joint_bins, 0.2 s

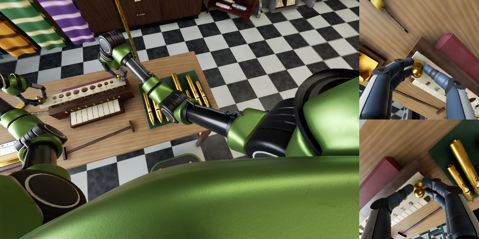R joints -31 44 70 17 -77 156, 647 162 148, 0 0 -100, -54 -84 0, 17, tips 0 -19 144, 12 14 147, -12 17 147. L joints 39 47 64 42 -107 103, 619 559 146, 0 0 -100, 60 -80 0, 17, tips 0 16 144, 12 -19 147, -12 -17 146. Torso joints 551. Base. Head -16 68. Camera 89 -13 751, 36 -10 -93, -28 -96 0

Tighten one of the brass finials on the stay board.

134 140 105 169 102 53 41 128 126 128 128 129 128 128 129 128 126 112 158 105 164 194 41 128 130 128 128 127 128 128 126 128 128 128 128 128 128 128
